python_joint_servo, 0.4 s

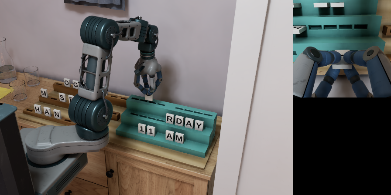R joints 60 -52 10 105 -1 62 -52, 511 -191 197, 5 0 -100, 71 70 4, 14, tips 0 -16 157, 17 0 157, 0 17 157, -18 0 157. Torso joints 582. Base. Camera -654 -722 917, 78 36 -51, 42 -91 -1
arm.servo_j([1.041, -0.901, 0.173, 1.828, -0.018, 1.086, -0.903])
arm.gripper.move(0.014)
arm.move_thumb(0.000, -0.016, 0.157)
arm.move_index(0.017, 0.000, 0.157)
arm.move_middle(0.000, 0.017, 0.157)
arm.move_ring(-0.018, 0.000, 0.157)
torso.move(0.582)
base.move(0.000, 0.000, 0.000)

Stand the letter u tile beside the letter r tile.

arm.servo_j([1.165, -0.862, 0.141, 1.898, -0.032, 1.032, -1.049])
arm.gripper.move(0.000)
arm.move_thumb(0.000, -0.008, 0.154)
arm.move_index(0.008, 0.000, 0.153)
arm.move_middle(-0.001, 0.005, 0.151)
arm.move_ring(-0.007, 0.000, 0.151)
